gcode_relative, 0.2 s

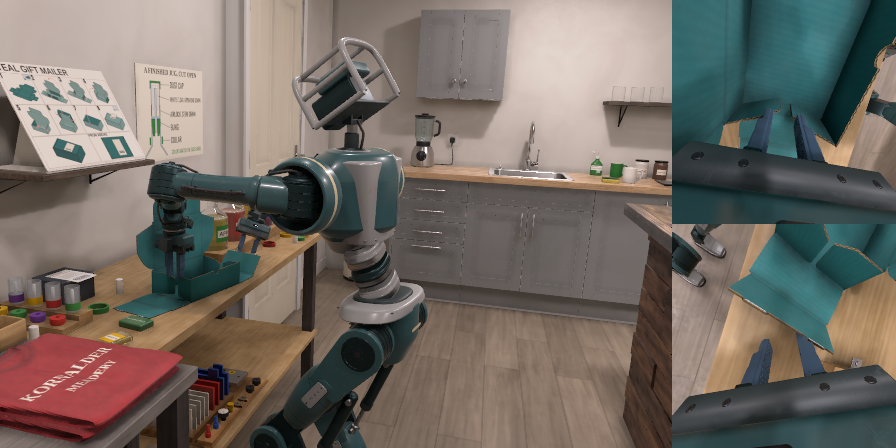R 530 -247 49, 2 46 -89, 70 62 34, 34. L 529 104 72, 1 -1 -100, -100 2 -1, 29. Base. Camera -606 1353 574, 43 -88 -20, -89 -45 4

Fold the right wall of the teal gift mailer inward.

T1 G91 G1 X1.0 Y0.5 Z0.5 A0.0 B0.0 C0.0 S34.3
T2 G91 G1 X0.0 Y0.0 Z0.0 A0.0 B0.0 C0.0 S32.7
